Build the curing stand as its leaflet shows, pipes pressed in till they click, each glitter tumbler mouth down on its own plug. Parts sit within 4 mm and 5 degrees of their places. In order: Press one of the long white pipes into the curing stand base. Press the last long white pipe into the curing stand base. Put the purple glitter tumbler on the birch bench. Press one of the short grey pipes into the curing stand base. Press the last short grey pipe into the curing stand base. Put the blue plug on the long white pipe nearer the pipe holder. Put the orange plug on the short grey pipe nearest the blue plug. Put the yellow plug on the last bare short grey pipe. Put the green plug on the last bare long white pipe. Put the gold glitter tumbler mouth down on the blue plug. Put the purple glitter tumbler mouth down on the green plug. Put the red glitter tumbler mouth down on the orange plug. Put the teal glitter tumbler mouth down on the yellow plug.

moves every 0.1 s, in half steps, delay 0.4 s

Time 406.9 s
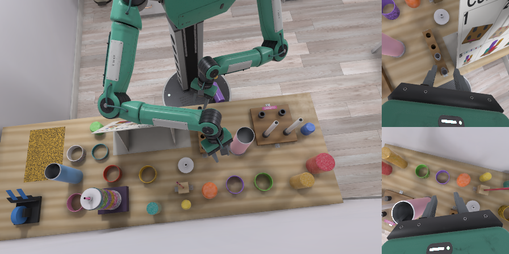C571 R520734297524589462415500447043e417695340 L497750361482591464411500545043e585728424

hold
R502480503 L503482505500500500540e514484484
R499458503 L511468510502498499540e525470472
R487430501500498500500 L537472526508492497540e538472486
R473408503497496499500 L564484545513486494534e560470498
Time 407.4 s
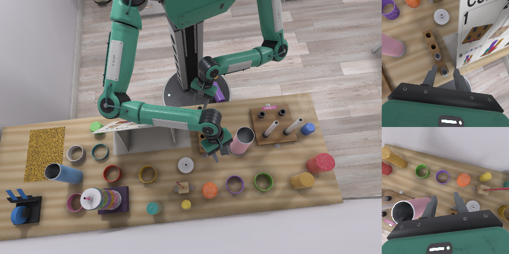C571 R520734297524589462415500447043e417695340 L497750361482591464411500545043e585728424

R457404503497496499500 L578502557515484493500e570474513
R444408502496496498500 L584518563517482494500e578470522
R433418499496494498500 L584526563520480495500e573478534
R429424499496494498500 L583526561519482493500
R426424499496494498500 L581532562520482495500
